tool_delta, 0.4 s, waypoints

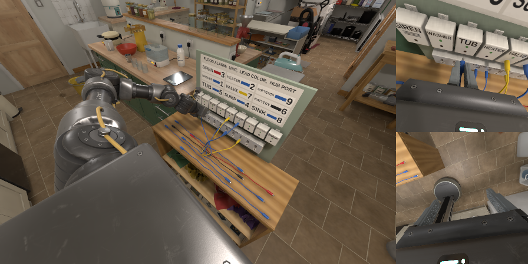R 509 303 -136, 0 100 0, 67 0 -74, 110. L 47 539 663, 53 64 55, 72 0 -69, 11. Base. Head 48 47. Camera 745, 0 73 68, 100 0 0

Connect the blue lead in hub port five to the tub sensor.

R499500500 L503501504500500500489 B500500500 E499500
